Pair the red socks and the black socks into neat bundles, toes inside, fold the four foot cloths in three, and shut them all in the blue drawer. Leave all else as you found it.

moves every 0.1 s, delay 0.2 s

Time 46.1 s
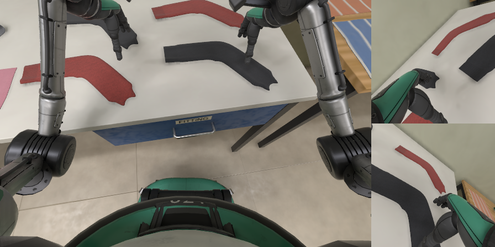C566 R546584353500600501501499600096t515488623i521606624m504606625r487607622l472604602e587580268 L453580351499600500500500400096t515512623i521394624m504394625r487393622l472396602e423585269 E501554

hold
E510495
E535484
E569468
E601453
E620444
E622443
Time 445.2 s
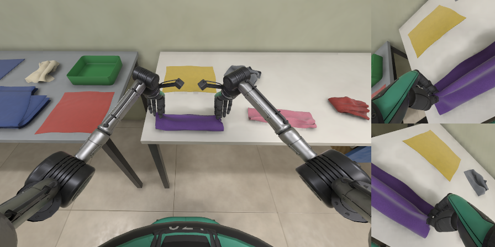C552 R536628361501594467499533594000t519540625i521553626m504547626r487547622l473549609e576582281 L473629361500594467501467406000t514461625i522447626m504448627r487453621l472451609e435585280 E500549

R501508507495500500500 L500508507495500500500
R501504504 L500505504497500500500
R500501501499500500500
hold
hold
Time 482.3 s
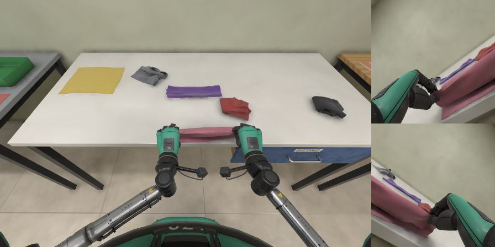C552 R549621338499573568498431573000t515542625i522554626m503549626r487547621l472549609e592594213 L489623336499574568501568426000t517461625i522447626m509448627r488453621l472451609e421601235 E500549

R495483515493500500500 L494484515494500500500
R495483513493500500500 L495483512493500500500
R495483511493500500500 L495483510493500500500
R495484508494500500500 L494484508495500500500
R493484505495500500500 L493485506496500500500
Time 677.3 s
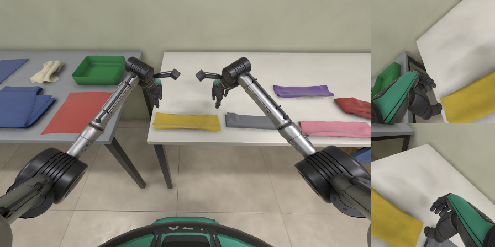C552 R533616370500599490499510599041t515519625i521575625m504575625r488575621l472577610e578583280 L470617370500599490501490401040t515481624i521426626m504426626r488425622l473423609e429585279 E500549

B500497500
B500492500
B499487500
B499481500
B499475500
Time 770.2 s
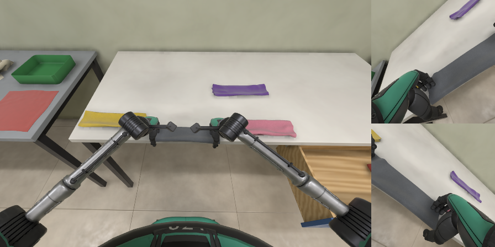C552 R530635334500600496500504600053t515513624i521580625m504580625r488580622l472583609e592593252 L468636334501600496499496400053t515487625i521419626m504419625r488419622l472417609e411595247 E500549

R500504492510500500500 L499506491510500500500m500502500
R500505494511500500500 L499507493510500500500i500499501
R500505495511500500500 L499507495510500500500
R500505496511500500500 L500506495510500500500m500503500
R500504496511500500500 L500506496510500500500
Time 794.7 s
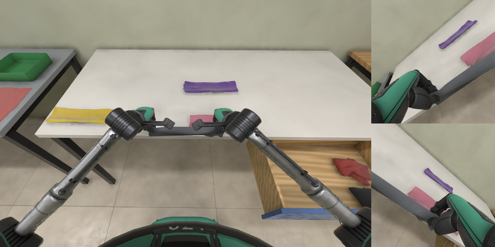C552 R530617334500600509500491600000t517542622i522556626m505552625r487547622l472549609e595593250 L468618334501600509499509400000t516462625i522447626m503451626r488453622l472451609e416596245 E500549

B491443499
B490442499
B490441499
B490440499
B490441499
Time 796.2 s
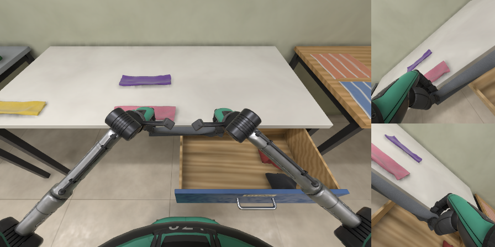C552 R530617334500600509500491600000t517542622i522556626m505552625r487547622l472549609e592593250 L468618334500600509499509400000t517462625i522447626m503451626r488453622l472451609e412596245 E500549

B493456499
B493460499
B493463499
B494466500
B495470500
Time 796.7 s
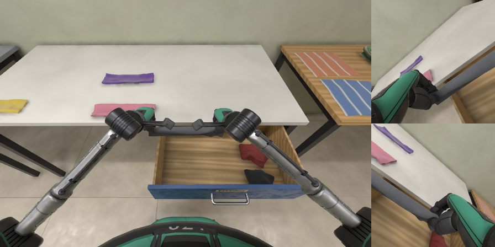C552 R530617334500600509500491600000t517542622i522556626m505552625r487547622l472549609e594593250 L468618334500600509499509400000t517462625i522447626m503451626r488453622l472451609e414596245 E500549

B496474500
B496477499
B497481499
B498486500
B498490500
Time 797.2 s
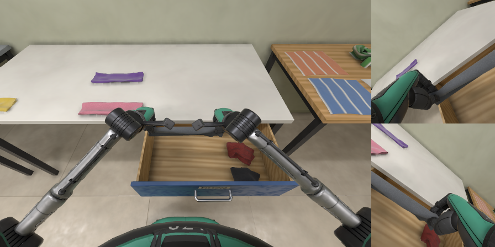C552 R530617334500600509500491600000t517542622i522556626m505552625r487547622l472549609e593593250 L468618334500600509499509400000t517462625i522447626m503451626r488453622l472451609e413596245 E500549

B499494500
hold
hold
hold
hold
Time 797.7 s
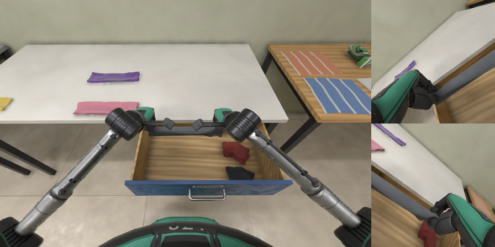C552 R530617334500600509500491600000t517542622i522556626m505552625r487547622l472549609e592593250 L468618334500600509499509400000t517462625i522447626m503451626r488453622l472451609e412596245 E500549

hold
R501502504 L501502505
R501505510 L501505510
R501507514 L501508515
R501509515501500500500 L501509517501500500500
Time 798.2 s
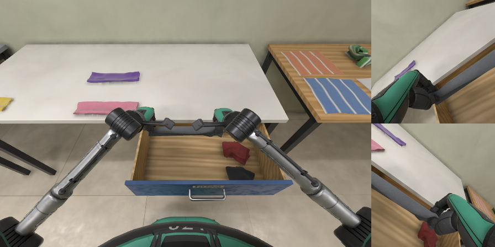C552 R530618336500600509500491600000t517542622i522556626m505552625r487547622l472549609e592593251 L468619336500600509499509400000t517462625i522447626m503451626r488453622l472451609e413596246 E500549

R502512515 L501511516
R502514514501499500500 L501513515501499500500
R501516512 L501516513501499500500
R500519509502500500500 L500519510502499500500
R500523507 L499523508502500500500
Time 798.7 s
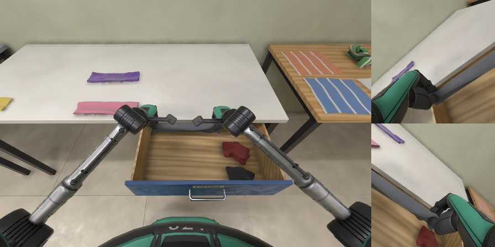C552 R531625344500600510499490600000t517542622i522556626m505552625r487547622l472549609e589594253 L469626344500600510500510400000t517462625i522447626m503451626r488453622l472451609e417597250 E500549

R499526506502500501500 L500526506502500500500
R500528505 L500528505502500500500
R500529504502500500500 L500529504502500500500
R500529502 L499529503
R500528501501500500500 L499528501
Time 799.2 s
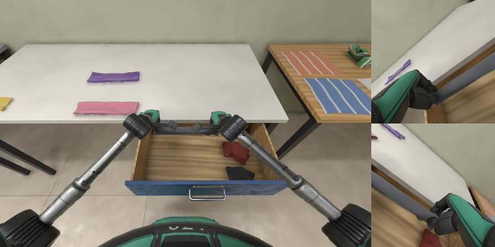C552 R531637347500599512500488599000t517542622i522556626m505552625r487547622l472549609e587596251 L469638348500599513500513401000t517462625i522447626m503451626r488453622l472451609e419598248 E500549

R500527501 L500527501501500500500
R500525501e496502499 L500526501
R500524500e496502500 L500524500
R501522500e496502499 L500522500
R500521500e495502499 L500520500
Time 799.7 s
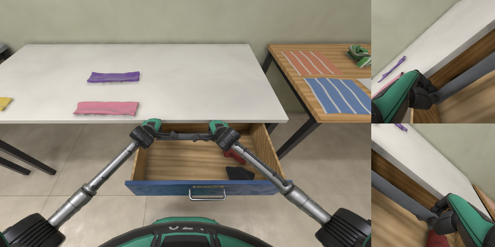C552 R531652348500599513499487599000t517542622i522556626m505552625r487547622l472549609e584597250 L469653349500599514500514401000t517462625i522447626m503451626r488453622l472451609e422600247 E500549

R500518500 L500518501
R500515500 L500515500
R500512500 L500512500
R501507500 L500507499
L500502500
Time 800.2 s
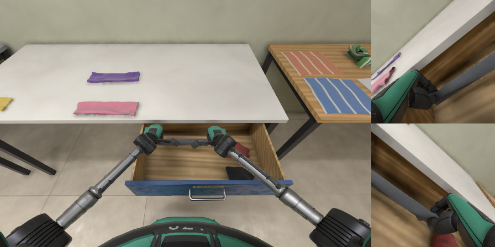C552 R531662348500599513499487599000t517542622i522556626m505552625r487547622l472549609e581599250 L469663349500599514500514401000t517462625i522447626m503451626r488453622l472451609e425601247 E500549

hold
hold
hold
hold
R500502499 L500502499
R500505498 L500505499
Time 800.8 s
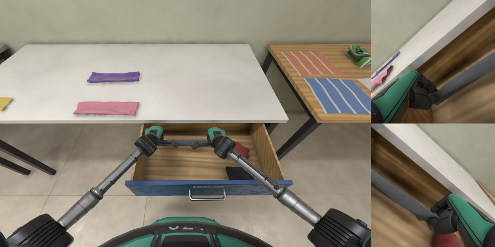C552 R531663348500599514499486599000t517542622i522556626m505552625r487547622l472549609e581599250 L469664349500599514500514401000t517462625i522447626m503451626r488453622l472451609e425601247 E500549

R500507498 L500507498
R500508498 L500508498e499500501
R500510497 L500510496
R500511495 L499511496
R500511494 L500511495
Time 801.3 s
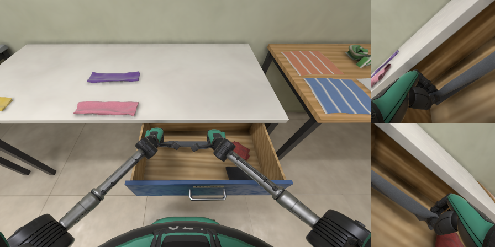C552 R531667347500599514499486599000t517542622i522556626m505552625r487547622l472549609e580599249 L469668348500599514500514401000t517462625i522447626m503451626r488453622l472451609e426601247 E500549

R500510494 L500511494
R501511494 L500511493499500500500
R501511492499500500500 L500511492
R500510491 L501511492499500500500
R500510491499500500500 L500510491
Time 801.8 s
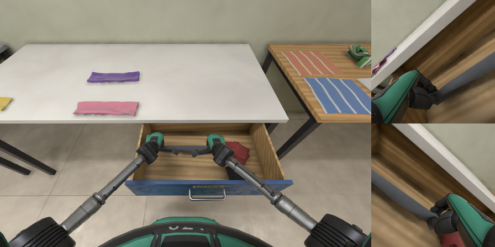C552 R531673343500599513499487599000t517542622i522556626m505552625r487547622l472549609e579600247 L469674344500599513500513401000t517462625i522447626m503451626r488453622l472451609e427602245 E500549

R501509492 L500508491
R501508492 L500508491
R500507492 L500508492
R500506492 L500506493
R500505494 L500505494
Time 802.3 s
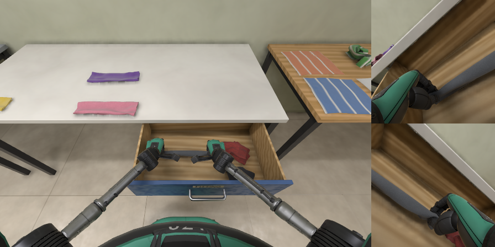C552 R531678339500599512499488599000t517542622i522556626m505552625r487547622l472549609e578601244 L469679339500599513500513401000t517462625i522447626m503451626r488453622l472451609e428603242 E500549

R500504495 L500504495
R500502497
L500501499
hold
hold
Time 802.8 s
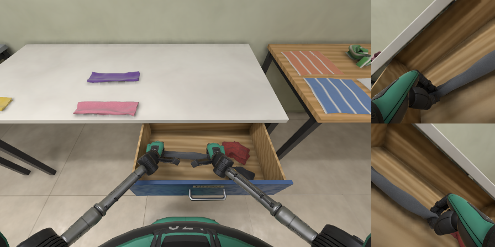C552 R531679337500599512499488599000t517542622i522556626m505552625r487547622l472549609e578601243 L469680338500599513500513401000t516462625i522447626m503451626r488453622l472451609e428603241 E500549

R501500498 L500500498
R501501496 L500501496
R500502495 L500502495
R500501496 L500501496
L500501498
hold
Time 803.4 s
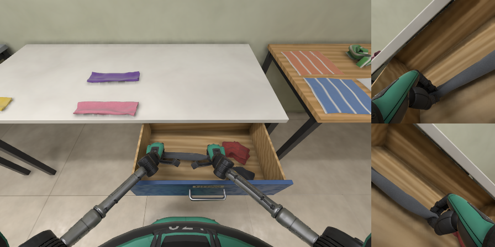C552 R531680336500599512499488599000t517542622i522556626m505552625r487547622l472549609e578601242 L469681336500599513500513401000t516462625i522447626m503451626r488453622l472451609e428603239 E500549

hold
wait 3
R500500499
hold
hold
hold
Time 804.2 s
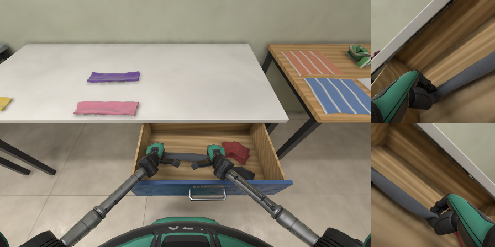C552 R531680335500599512499488599000t517542622i522556626m505552625r487547622l472549609e578601241 L469681336500599513500513401000t517462625i522447626m503451626r488453622l472451609e428603239 E500549

R500499499t502527486i498480491m500491495r500503500l500502501 L500499499499500500500t503463481i497521490m502509494r499497500l499498501
R500499498499500500500t500507496i499496497m499505499r500511501l498512502 L500499498t500485493i499504497m501494499r499489501l497489502
R501499497t499482502i501515500m500519501r498528502l499524501 L500499497499500500500t498513500i499483500m500478500r499477502l498477501
R501499497499500500500t500473502i503516499m501522500r499529501l501522500 L499499497t498524500i499478499m499475500r500478500l500476500
R500499497t499472503i501521500m501517500r501518499l502517498 L500498497499500500500t499527500i499480498m500479499r501486499l502485499
R500498498499500500500t500487501i500511500m500509500r502506498 Lt500514499i499489499m500490499r501491498l502492499
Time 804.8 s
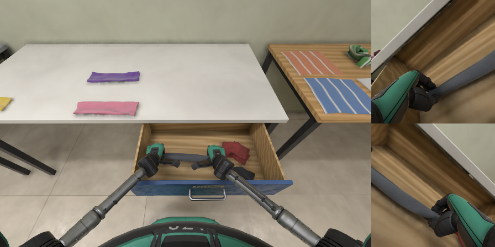C552 R531680334500599511499489599025t515528624i521567625m504569626r486572624l471571611e579601241 L469681335500599511500511401024t515471625i521433626m504432626r487432623l470430611e428603239 E500549

R500498498t500497500i500504500m500503500l500505499 L500499498499500500500t500503500i500496500m500497500r500494499l501495499
R500499498499500500500l500502500 L500499498499500500500
R500499497 L500499497499500500500r500498500
R500499498499500500500 L501498497499500500500
R500499498 L500498498
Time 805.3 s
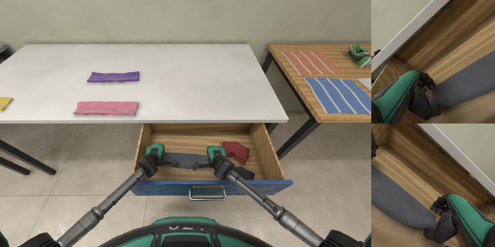C552 R531679333500600510499490600047t515516624i521577625m504577626r488578622l472580609e580601240 L469680334500600510500510400047t515484625i521422625m504422625r487423622l472420610e427603238 E500549

R500498498499500500500 L500499498499500500500
R500498497 L500499498
R500499498499500500500e504498502 L500499498499500500500
R500499498 L500499498499500500500
R500499498499500500500 L500499498499500500500
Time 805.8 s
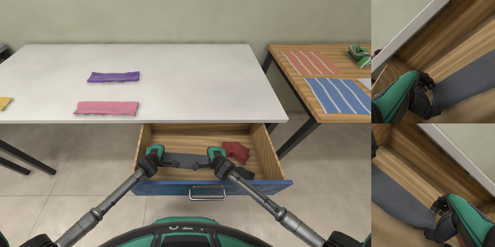C552 R531678331500600508499492600047t515516624i521577625m504577626r488578622l472580609e581601240 L469680332500600508500508400047t515484625i521422625m504422625r487422622l472420610e426603238 E500549

L500499498
hold
hold
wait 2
R500493501499500500500 L500493501499500500500
R500486502498500500500 L500486502498500500500
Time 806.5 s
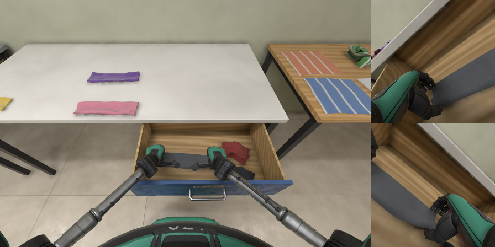C552 R531678331500600507499493600047t515516624i521577625m504577626r488578622l472580609e581601240 L470679332500600507500507400047t515484625i521422625m504422625r487422622l472420610e426603238 E500549

R500479504497500500500 L500479503497500500500
R500476504496500500500 L500476503496500500500e490496507
R500473504496500500500 L500472503496500500500e489495508
R500470505496500500500 L499470503496500500500
R499467505497500500500 L499467503497500500500
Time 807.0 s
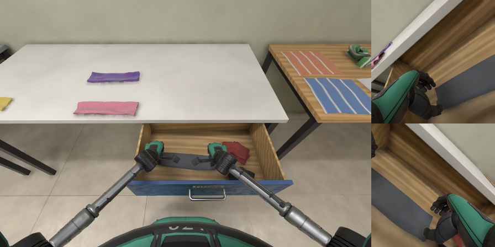C552 R531669332500600502500498600047t515516624i521577625m504577626r488578622l472580609e585599243 L469670333500600503500503400047t515484625i521422625m504422625r487422622l472420610e422601240 E500549

R499466505497500500500 L499465504497500500500
R500464505496500500500 L499464504496500500500
R500463505496499500500e507494513 L499463504496500500500
R499462505496499500500e506494514 L499462504497500500500
R499462506497500500500e503494514 L499462504497500500500
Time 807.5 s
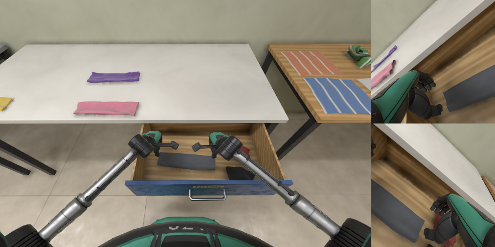C552 R531652334500600496500504600047t515516624i521577625m504577626r488578622l472580609e588596247 L469653334500600497501497400047t515484625i521422625m504422625r487422622l472420610e418599243 E500549

R499463506497500500500 L499463504497500500500
R500465505 L499464504
R500467504498500500500 L499466504498500500500
R500468504 L500468503498500500500
R499471504 L499471503498500500500
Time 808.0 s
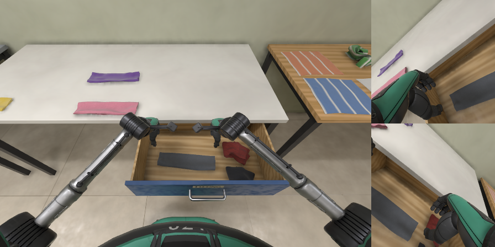C552 R531631337500600492499508600047t515516624i521577625m504577626r488578622l472580609e589594254 L468632336500600492501492400047t515484625i521422625m504422625r487422622l472420610e417597249 E500549

R499474504499500500500 L499475503
R499478503498499500500 L500478503499500500500
R500483502 L500482502
R500490502 L500490501
hold
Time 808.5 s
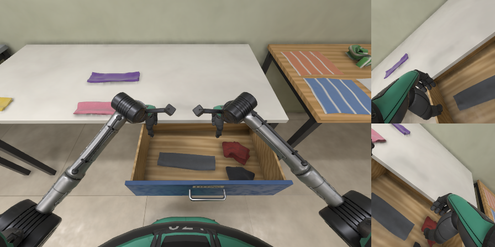C552 R531619338500599490498510599047t515516624i521577625m504577626r488578622l472580609e588592259 L468620338500600490501490400047t515484625i521422625m504422625r487422622l472420610e418596255 E500549

hold
hold
B501502500
B502509500
B505519501
B508529501
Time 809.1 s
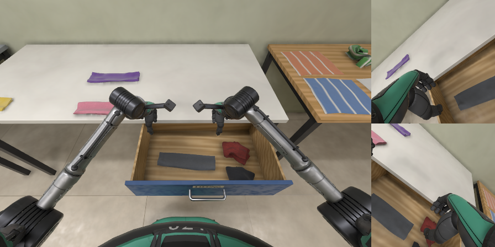C552 R530617339500599490498510599047t515516624i521577625m504577626r488578622l472580609e586592260 L468618338500600490501490400047t515484625i521422625m504422625r487422622l472420610e417596256 E500549

B511538501
R497500501 B513547501
B515554501
B516559502
B517563502
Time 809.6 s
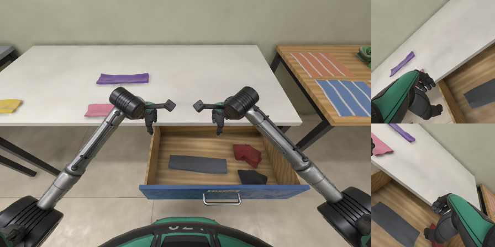C552 R530617339500599490498510599047t515516624i521577625m504577626r488578622l472580609e587592260 L468618338500600490501490400047t515484625i521422625m504422625r487422622l472420610e418596256 E500549

B519567502
B519568502
L499500501 B519567502
B518565502
B517561501
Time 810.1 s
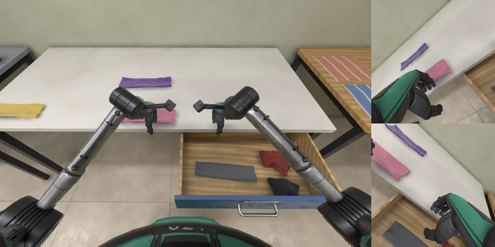C552 R531617339500599490498510599047t515516624i521577625m504577626r488578622l472580609e584592261 L468618338500599490501490401047t515484625i521422625m504422625r487422622l472420610e415596256 E500549

B515555501
B513548501
B511541502
B509532501
L502499499 B506522501
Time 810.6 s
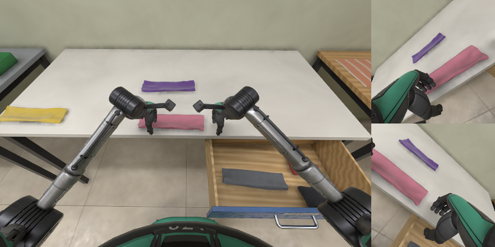C552 R531617339500599490498510599047t515516624i521577625m504577626r488578622l472580609e586592260 L468618338500599490501490401047t515484625i521422625m504422625r487422622l472420610e417596256 E500549

B503511500
hold
hold
hold
hold
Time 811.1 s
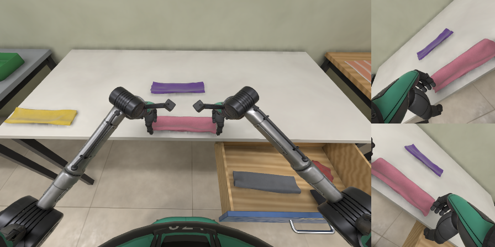C552 R531617339500599490498510599047t515516624i521577625m504577626r488578622l472580609e588592260 L468618338500599490501490401047t515484625i521422625m504422625r487422622l472420610e419596255 E500549

hold
hold
hold
R501500500i500501500m500501500l500501500
R499501503t500494500i500506500m500506500r500506500l500506500 L499501503t500506500i500494500m500494500r500494500l501495500
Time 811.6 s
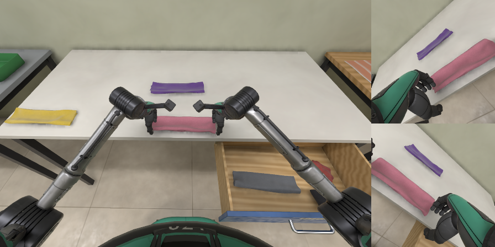C552 R531617339500599490498510599047t515516624i521577625m504577626r488578622l472580609e588592260 L468618338500600490501490401047t515484625i521422625m504422625r487422622l472420610e419596255 E500549

R498503506t500493500i500507500m500507500r500507500l500507500 L498503507t500507500m500493500r500493500
R497505509 L497505510i500495500l500495500
R497506511t500498500 L496507511m500498500
R497508511500501500500 L497509512
R497510511 L497510513
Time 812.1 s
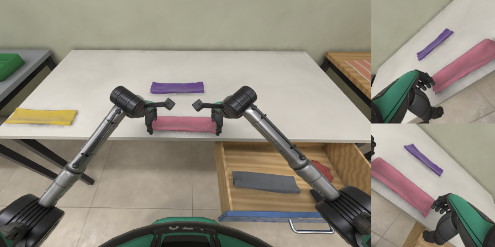C552 R530619342500599489498511599060t515509624i521584625m504584625r488585622l472587609e586592262 L467620341500599490501490401059t515490625i521416625m504416625r487416622l472414610e419595257 E500549

R496511510 L497511512500501500500
R497511510 L497511511
R498512508 L498512509
R499513506501501500500 L498513506
R499514504 L498514505
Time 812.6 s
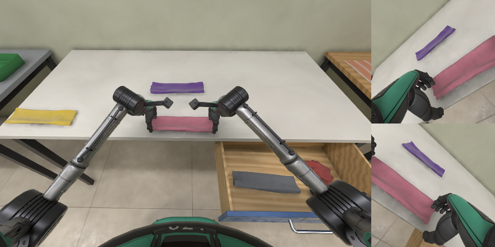C552 R528625348500599489499511599060t515509624i521584625m504584625r488585622l472587609e582592264 L465626347500599489500489401060t515491625i521416625m504416625r487415622l472413610e420595259 E500549

R499514502 L499514503
R499513502 L499513503
R500513501 L500513502500500500500
R500511501 L500511501
R500509500 L500509500
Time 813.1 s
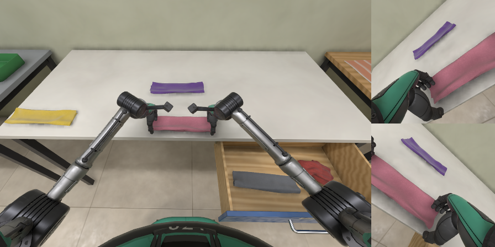C552 R528632349500599490500510599060t515509624i521584625m504584625r488585622l472587609e581593263 L465633350500599490500490401060t515491625i521416625m504416625r487415622l472413610e421595259 E500549

hold
hold
R500502500
L500502500
Le490494505
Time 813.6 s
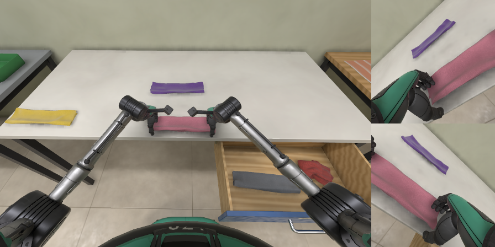C552 R528634350500600490500510600060t515509624i521584625m504584625r488585622l472587609e580594263 L465636350500600490500490400060t515491625i521416625m504416625r487415622l472413610e421596258 E500549

Le481487510
Rm499502500 Le478484513
Le480483512
R497502497 L497501498i499499500
R495501495 L494501495e489494499
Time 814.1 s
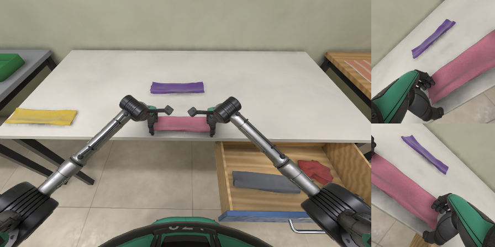C552 R528634350500600491500509600060t515509624i521584625m503584625r488585622l472587609e581594263 L465636350500600490500490400060t515491625i521416625m504416625r487415622l472413610e413590263 E500549

R492501492i500501501 L491502492e489497494
R490501491m501501501 L490502490
R489502489m501500501 L489502489
R488502488 L487502488
R486502487 L485502487500500500500i501501500
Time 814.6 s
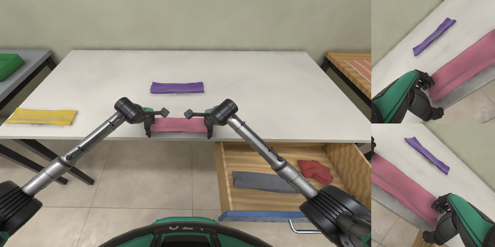C552 R524634346500600491500509600062t515509624i521586626m504586625r488585622l472587609e579595262 L461636346500600490500490400060t515491625i520415625m504416625r487415622l472413610e408588260 E500549

R485502486500500500500i501499499m500499500 L484502485501499500500
R483503484502500500500i501498499 L483502484502499500500
R483503483502500500500m500499500 L482503483502500501500
R487503485504500500500i500499500m501499500 L486503485504500501500
R493503487506500500500 L492504487506500500500m500500501
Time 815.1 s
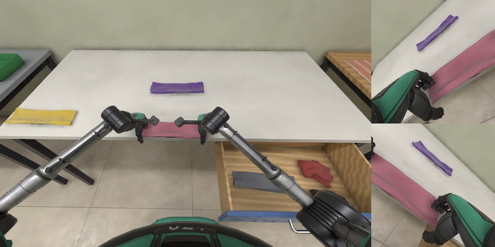C552 R516635339500600494500506600060t515509624i521584625m504585625r488585622l472587609e577597258 L453636339500600494500494400060t515491625i521415625m504415625r487415622l472413610e399586251 E500549

R498504489508500500500 L497505489508500500500
R500505491510500500500 L499506490509500500500i499501500
R500505492511500500500 L500506492510499500500
R500505493511500500500m499499500 L499507493511499500500
R500505495511500500500 L499507494511500500500i501500500
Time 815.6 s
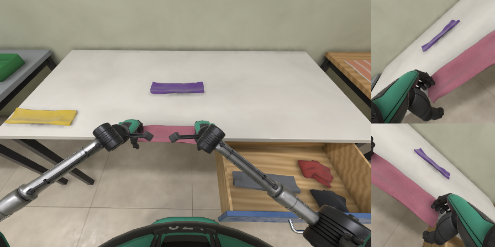C552 R514636335500599510500490599060t515509624i521584625m505585625r488585622l472587609e580599250 L451637334500599510500510401061t515491625i521416625m504414626r487415622l472413610e395585241 E500549

R501505496512500500500e509500487 L500507495511500500500m500503500
R501506497512500500500i499499500 L500507496512500500500
R500505497512500501500 L500506497512500500500m500505499
R500505497512500500500 L500506497512500500500i499500500e505505483
R500505498513500500500i500500501 L500506498512500500500m500505499
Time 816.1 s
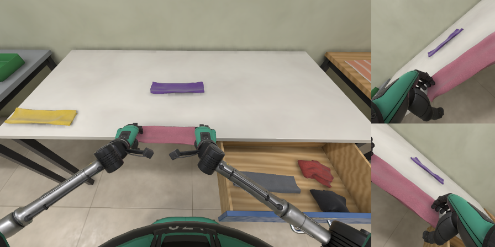C552 R514638334500595531500469595060t515509624i521584625m504584625r488585622l472587609e583599243 L451639333500595532500532405061t515491625i522416625m504414626r487415622l472413610e396586231 E500549

R500505499513500500500m500499501 L500506499512500500500
R500504500512500500500 L500505499512499500500m500504500
R500504500512500500500 L500505499512499500500
R500504500512500500500 L499505500512500500500
R500504500512500500500i500500499m500500499 L499505500512500500500m500502500
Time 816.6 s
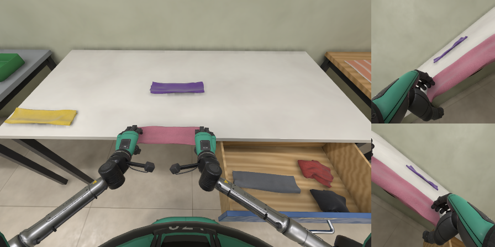C552 R514640334500586552500448586060t515509624i521584626m504584626r488585622l472587609e583600237 L451641333500586552500552414059t515491625i521416625m504417625r487415622l472413610e402591222 E500549

R500504501512500500500 L500504500512500500500
R500504501511500500500m500501499 L500504500511500500500m500501500
R500504501511500500500m500501500 L500505500511500500500e506503500
R500503501510500500500 L500504501511500500500m499500500e500501506
R500503501510500500500 L500503502510500500500e500501508
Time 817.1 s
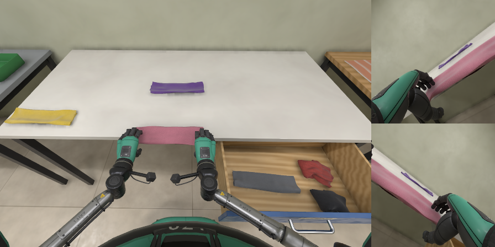C552 R514642335500573568500432573060t515509624i521584625m504584625r488585622l472587609e582601236 L451643334500573568500568427059t515491625i521416625m504417625r487415622l472413610e409594217 E500549

R500503501509500500500 L500503502509500499500
R501503501509500501500 L500502502509500499500m500499500
R500503502509500500500 L500503501509500500500
R500502502508500500500 L500502501508500500500m501499500
R500502502507500500500 L500502502507500500500
